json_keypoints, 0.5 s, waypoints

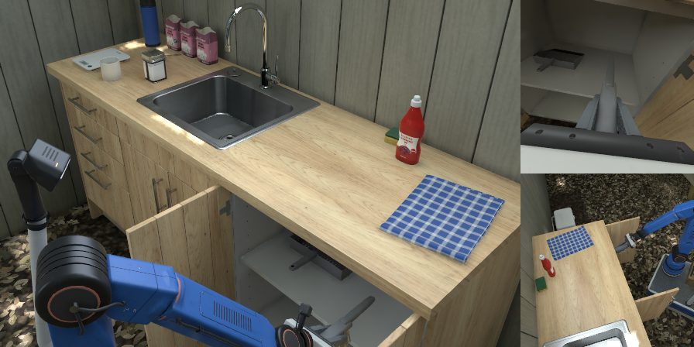R 783 225 699, 56 61 -56, 74 -67 1, 36. Camera 633 -709 1824, -4 83 -55, 100 4 -1
{"arm": {"points": [715.8, 151.3, 765.5, 762.3, 243.7, 698.5, 803.6, 206.3, 698.9]}}

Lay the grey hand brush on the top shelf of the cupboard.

{"arm": {"points": [850.5, 248.7, 662.8, 913.5, 335.9, 608.8, 928.6, 322.8, 608.9]}}
